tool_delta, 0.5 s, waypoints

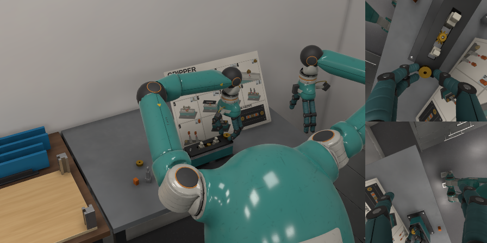R 415 872 1276, 0 100 -1, 20 -1 -98, 126, tips 0 -75 146, 12 74 147, -12 74 147. L 161 960 1294, -1 100 0, -79 -1 61, 27, tips 0 23 145, 12 -22 147, -12 -21 147. Base. Camera 1060, 0 57 82, 100 0 0

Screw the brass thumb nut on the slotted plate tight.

R500500500i500500500 L501499503500500394500t500500500i500501500m500500500 B500500500
